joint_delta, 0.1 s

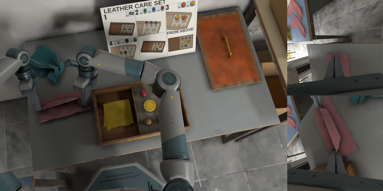R joints 83 11 -80 79 -66 94 -165, 533 72 27, -48 24 -84, 69 -48 -53, 2. L joints 108 34 -125 80 132 -99 130, 545 287 27, -61 0 -79, 79 9 -61, 2. Torso joints 518. Base. Camera 145 -124 1264, 29 -6 -95, -17 -99 1

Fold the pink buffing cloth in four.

R500499500495500502497498 L499499500497499499498499 B500500500
